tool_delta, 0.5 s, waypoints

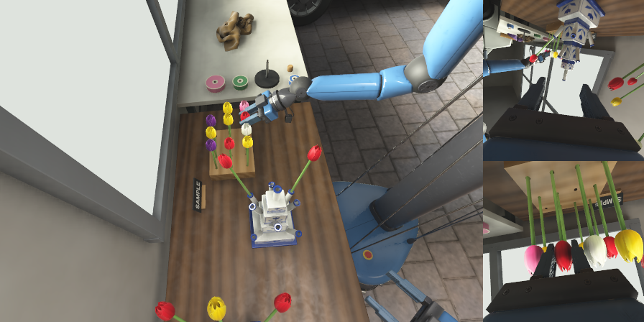R -37 681 550, -84 54 -5, 6 0 -100, 31. L 272 624 9, -64 15 75, -76 4 -65, 67. Base. Camera 1618, -6 87 48, 100 7 0

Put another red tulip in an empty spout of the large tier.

R468500480500500500497 L500500500 B500500500
